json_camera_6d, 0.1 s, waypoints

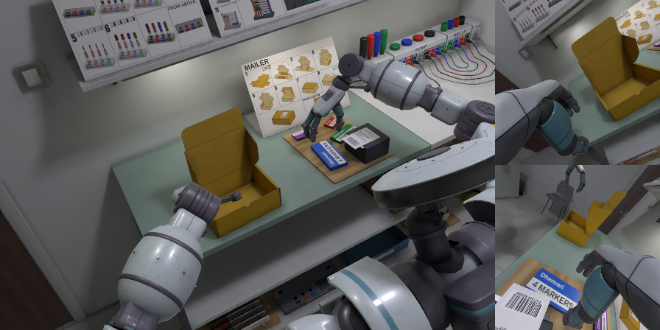R 284 -121 1615, 10 76 64, -92 32 -24, 92, tips 21 2 153, 30 114 155, 6 114 155. L -147 155 1218, 3 66 75, 51 63 -58, 59, tips 22 -18 153, 30 -98 155, 6 -98 155. Base. Camera 1879, -11 -76 -64
{"right": {"position": [0.284, -0.121, 1.615], "rotation": [0.390, 0.558, -0.732, -0.915, 0.322, -0.243], "gripper": 0.092, "thumb": [0.021, 0.002, 0.153], "index": [0.030, 0.114, 0.155], "middle": [0.006, 0.114, 0.155]}, "left": {"position": [-0.147, 0.155, 1.218], "rotation": [0.857, -0.399, 0.326, 0.515, 0.632, -0.579], "gripper": 0.059, "thumb": [0.022, -0.018, 0.153], "index": [0.030, -0.098, 0.155], "middle": [0.006, -0.098, 0.155]}, "base": [0.000, 0.000, 0.000]}

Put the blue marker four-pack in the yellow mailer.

{"right": {"position": [0.285, -0.117, 1.618], "rotation": [0.388, 0.560, -0.732, -0.916, 0.323, -0.238], "gripper": 0.093, "thumb": [0.021, 0.001, 0.153], "index": [0.030, 0.114, 0.155], "middle": [0.006, 0.114, 0.155]}, "left": {"position": [-0.146, 0.155, 1.218], "rotation": [0.857, -0.400, 0.326, 0.515, 0.632, -0.579], "gripper": 0.060, "thumb": [0.021, -0.017, 0.153], "index": [0.030, -0.097, 0.155], "middle": [0.006, -0.098, 0.155]}, "base": [0.000, -0.001, 0.000]}
